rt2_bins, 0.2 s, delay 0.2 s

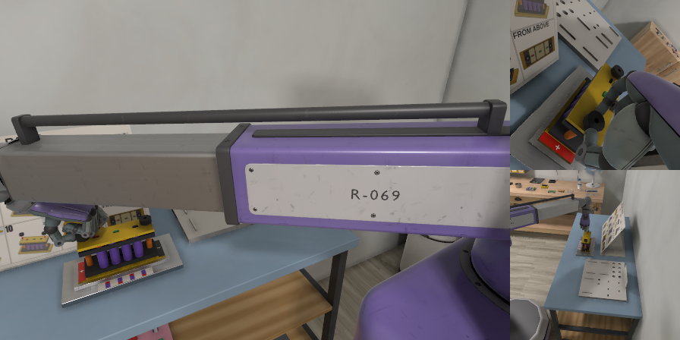R 602 461 921, 0 0 -100, 4 -100 0, 5, tips 19 29 104, 18 66 105, 7 33 70, -7 28 65, -17 31 57. Base. Camera -9 409 1317, 79 -45 -42, -50 -87 0

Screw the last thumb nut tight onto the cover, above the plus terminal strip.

0 128 127 128 128 129 208 221 127 124 129 127 132 128 128 128 131 128 127 129 128 128 129 128 128 128
